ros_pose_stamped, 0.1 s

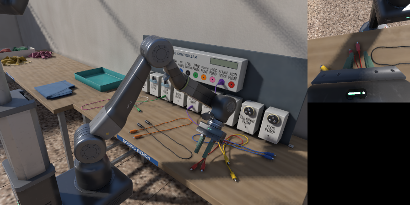R 397 -299 58, -57 4 -82, 7 100 0, 30. Base. Camera -241 -637 615, 65 63 -43, 70 -71 1
pose: {position: {x: 0.3965, y: -0.2993, z: 0.0581}, orientation: {x: -0.031, y: -0.953, z: -0.011, w: 0.300}}
gripper: {position: 0.0302}
base: {forward: 0.0000, left: 0.0000, turn_left: 0.000}

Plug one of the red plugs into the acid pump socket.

pose: {position: {x: 0.3946, y: -0.2991, z: 0.0554}, orientation: {x: -0.035, y: -0.953, z: -0.013, w: 0.300}}
